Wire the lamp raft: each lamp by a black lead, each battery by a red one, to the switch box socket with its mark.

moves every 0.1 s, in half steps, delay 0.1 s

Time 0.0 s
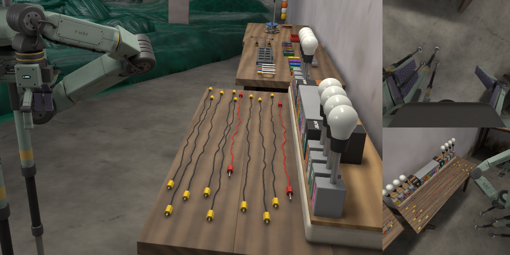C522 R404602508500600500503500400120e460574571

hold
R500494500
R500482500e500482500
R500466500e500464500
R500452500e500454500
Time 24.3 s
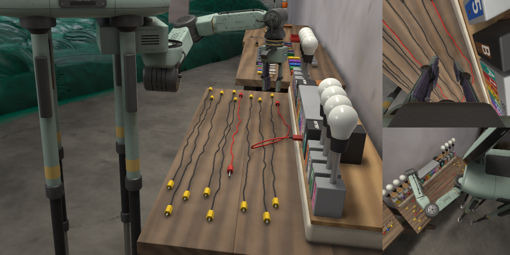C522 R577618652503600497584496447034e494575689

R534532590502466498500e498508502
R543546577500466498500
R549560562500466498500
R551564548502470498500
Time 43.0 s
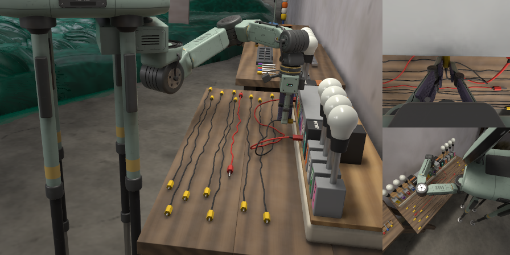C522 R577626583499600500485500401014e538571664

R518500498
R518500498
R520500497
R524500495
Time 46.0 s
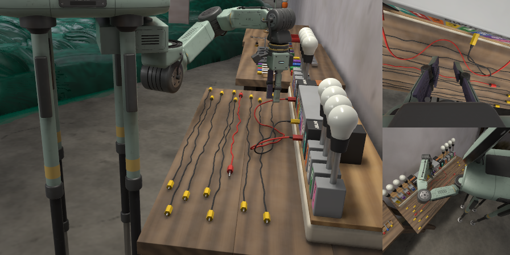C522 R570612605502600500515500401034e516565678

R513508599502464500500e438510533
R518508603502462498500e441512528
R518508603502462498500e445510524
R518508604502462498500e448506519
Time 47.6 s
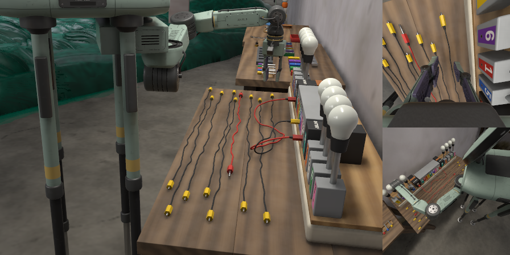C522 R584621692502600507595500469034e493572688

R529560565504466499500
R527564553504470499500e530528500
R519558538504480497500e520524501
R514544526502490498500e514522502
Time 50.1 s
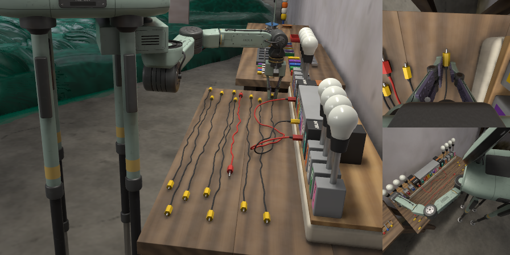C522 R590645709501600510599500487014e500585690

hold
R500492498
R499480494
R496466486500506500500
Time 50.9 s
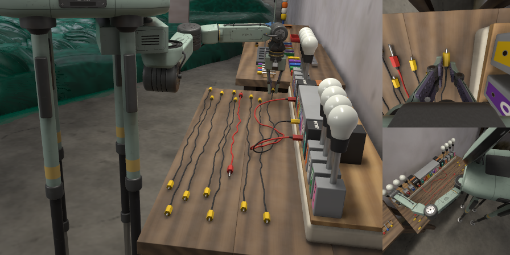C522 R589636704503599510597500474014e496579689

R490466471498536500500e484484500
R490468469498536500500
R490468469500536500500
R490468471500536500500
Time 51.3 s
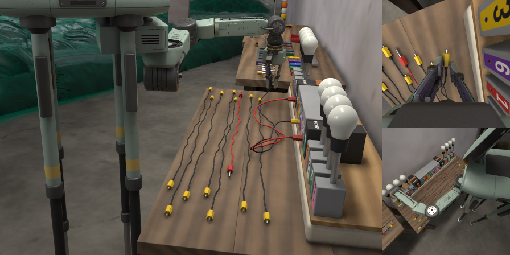C522 R586628698505599509586500450014e493576690

R490466471500536500500
R490468469500536500500
R488472469500534502500e488486498
R489476465500536500500e488488498
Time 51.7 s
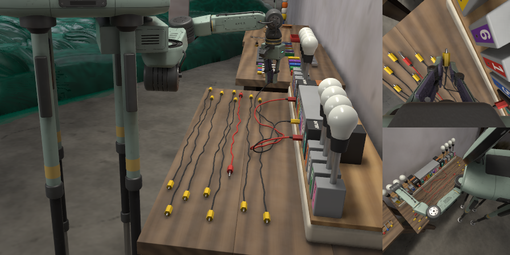C522 R584621691508599507570500428014e490574689

R489482461500536500500e488494500
R488488457500536500500e490500501
R488492457498536500500e490500501
R488494457498536500500e492506503
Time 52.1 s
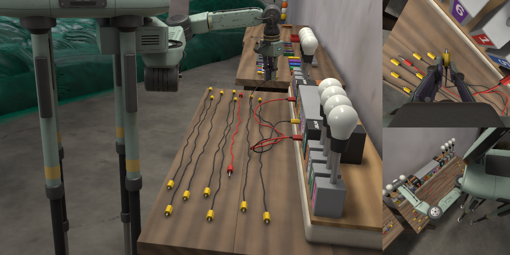C522 R582618683510599506549500413014e487573690

R488494457500536500500e494506503
R492498457500536500500e498506502
R498502458500536500500
R507510461500536500500
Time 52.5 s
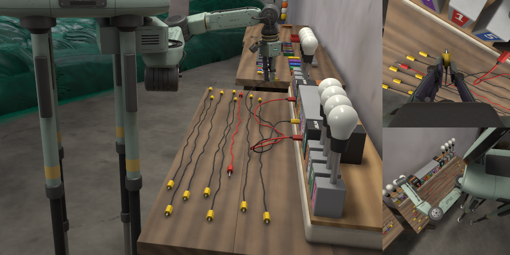C522 R580617674511599503523500403014e486575690

R511518464498536500500
R516524466498536500500
R518524467500532500500
R519522473500526500500e520512499
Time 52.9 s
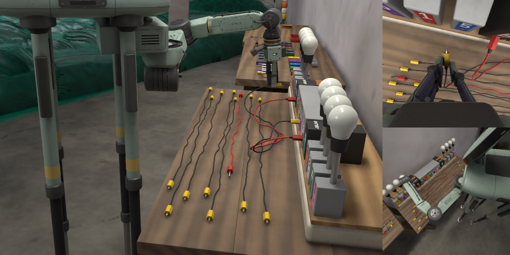C522 R582621666511599499497500400014e491579691

R517520479500520500500e520506497
R515516490
R510510497500504498500
R504504499
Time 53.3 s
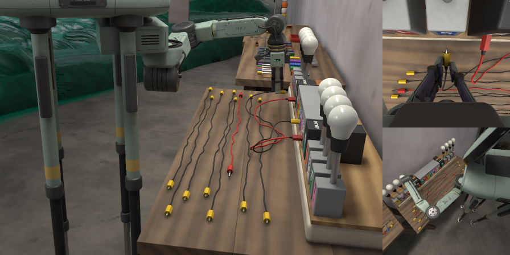C522 R586625662511599498485500401014e494581690

hold
R500500500
hold
hold
R510500499
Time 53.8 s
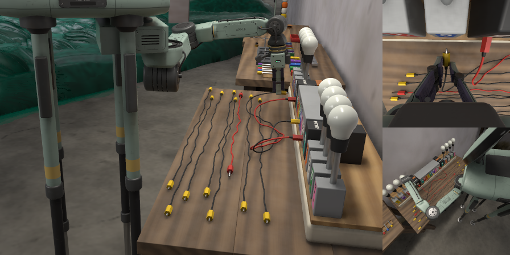C522 R586625662512599498485500401014e494581690

R520500497
R522500497
R520500497
R518498498
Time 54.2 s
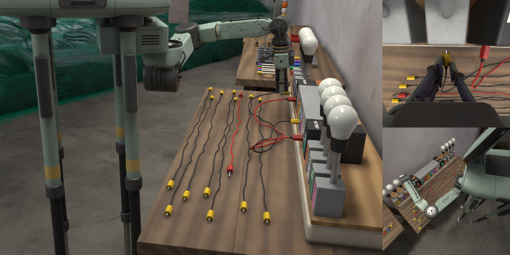C522 R590625662511599498485500401014e498581689

R518500498
R518500496
R519500493
R523500493
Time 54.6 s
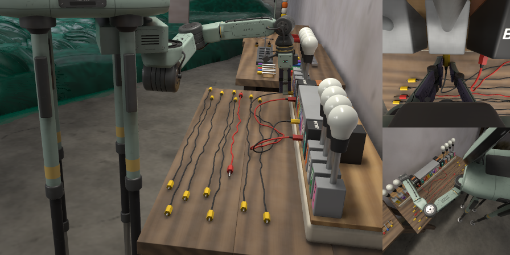C522 R593625661510599498485500401014e502581688

R525500493
R521500493
hold
hold
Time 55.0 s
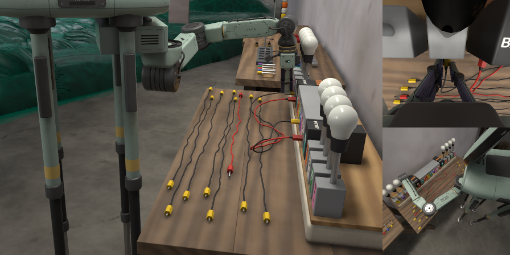C522 R594625661509600499485500401014e504581688

R508502497
R498502500e484496504
R496500501e486498504
Re494498501
hold
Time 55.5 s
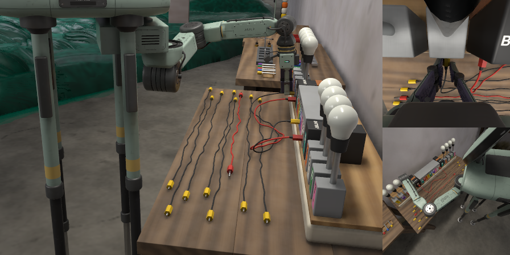C522 R594625661511599498485500401014e502580688

R500500498500500500500
hold
hold
R498500500500502500510
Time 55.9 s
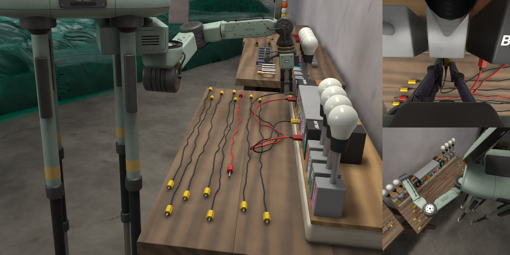C522 R594625661511599499485500401014e502580688

R498500500500502500507
hold
hold
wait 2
R500488500
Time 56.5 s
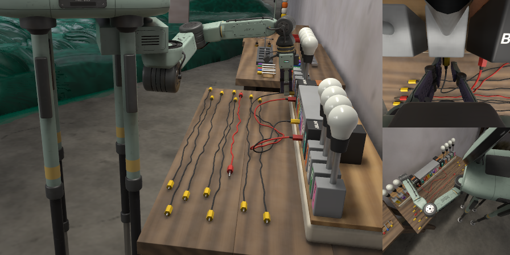C522 R593625661511599498485500401021e501580688

R498474498
R489456495
R476446489500504502500
R454450476500510502500
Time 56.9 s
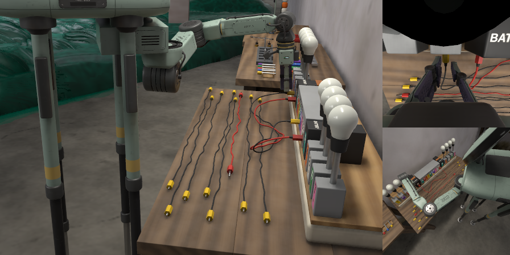C522 R592618660511599498484500401021e500577688

R436466460500514502513e460480505
R432482443500518502500e460484505
R435490426500520502500
R454498411498522502500
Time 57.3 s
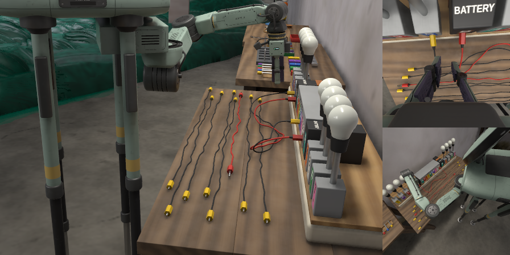C522 R579612651510599498473501404029e493574689

R470504399498524502500
R480506394501526504500e543490488
R481506392501526504500e548482483
R481504392500526502500e556482478
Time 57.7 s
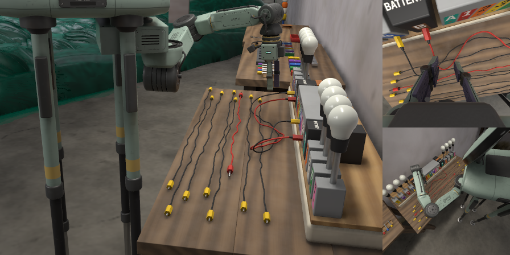C522 R573612629508600497457501410034e500571686

R481506392498526502500e561486474
R483506389498526502500e566484469
R483506391500524502500
R482506394500524502500
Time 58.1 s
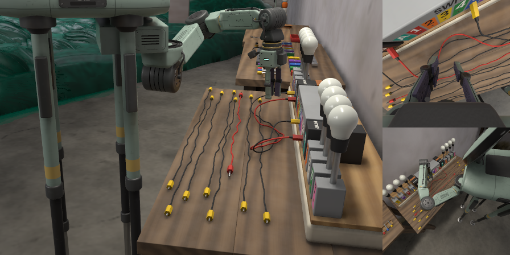C522 R569613606506600496441501420034e514568680

R481506392500526502500e574482450
R483504393500524502500e573480444
R481504392500524502500e578488435
R481506392498526502500e589516429
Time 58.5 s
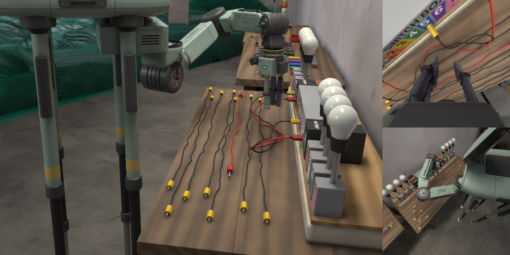C522 R565614583504600496427501432034e531564667

R484506395500524500500e585518424
R483504393500524500500e575504415
R481504392500524500500e562490409
R481506392500526502500e556490404
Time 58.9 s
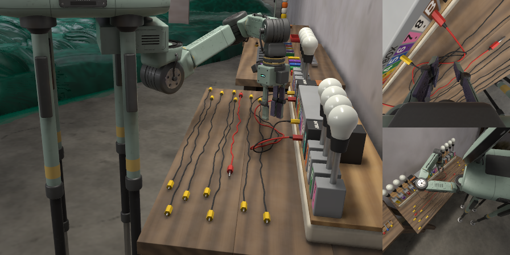C522 R561615560503600496416500446034e548565648

R484506395500526502500e547492401
R483504393500524500500e550514396
R483504393500524500500e550530392
R482506394500526500500
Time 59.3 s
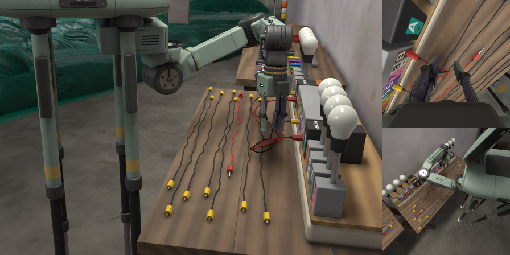C522 R557616537501600497407500463034e559567625

R482506394500526500500
R481504392500524500500
R483506391500524500500e505504390
R483508393500524500500e497502391
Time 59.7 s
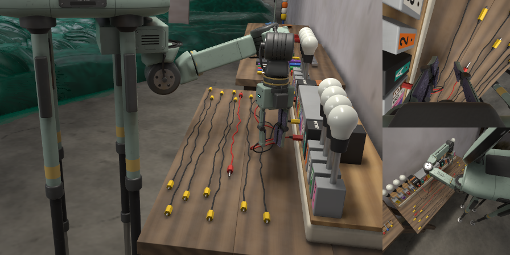C522 R553618514500600498402500481034e562569601

R484510397500524498500e492508396
R485526405500524498500e491520404
R488546415500524500500e491530416
R490560427500524500500e490534429
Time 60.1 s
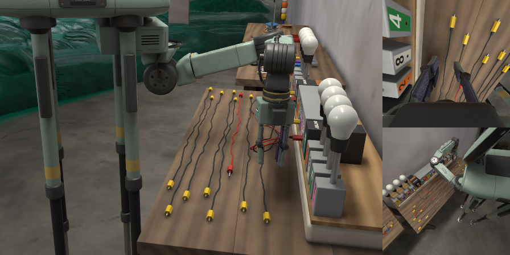C522 R549622492500600500400500499034e560572579

R492568441500520498500e490534445
R494562456498514498500
R498550470498508500500
R502532486
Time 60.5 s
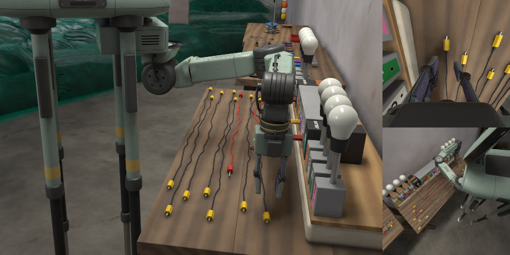C522 R547635481500600500401500512034e558579569

R501518494
R500506498
hold
hold
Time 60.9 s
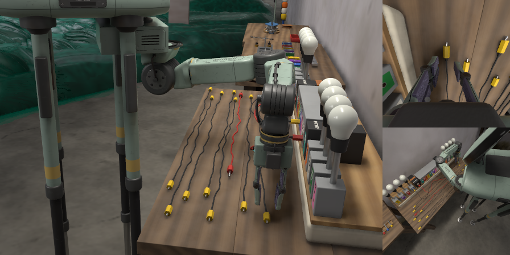C522 R547638479500600500401500513034e558581569

R501508496500500500488
R499516492
R497526490
R497530490
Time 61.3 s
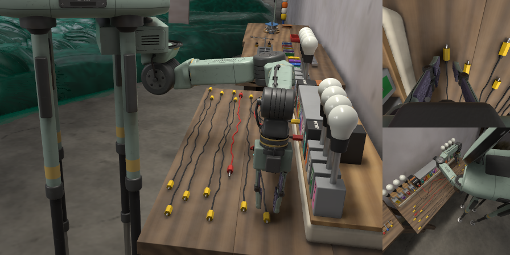C522 R547642478500600500401500513022e558583567

R499526492
R499518496e500502498
hold
R500502500
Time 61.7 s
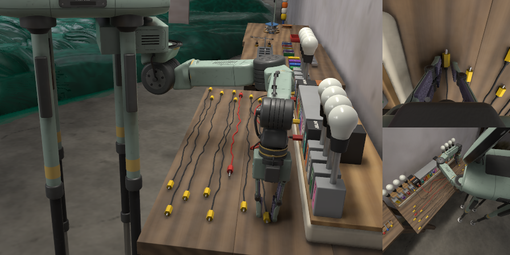C522 R547645477500600500401500513022e558584566

hold
R500502500500500500478
hold
hold
hold
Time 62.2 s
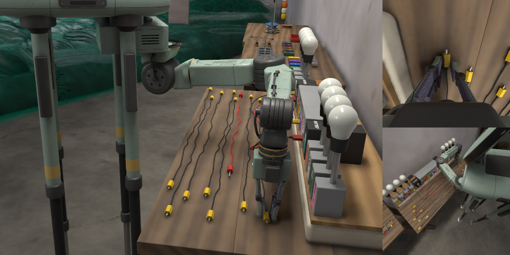C522 R547645477500600500401500513015e558584567

hold
hold
hold
hold
